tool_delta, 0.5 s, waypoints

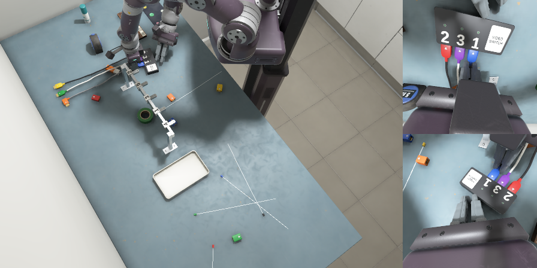R -110 1270 894, -25 77 -59, -92 1 39, 13. L -219 1273 855, -3 100 0, 36 1 -93, 6. Base. Camera 1292, 5 92 39, 100 -5 0

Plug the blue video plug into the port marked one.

R500497496499501500502 L498503501499503500494 B500500500
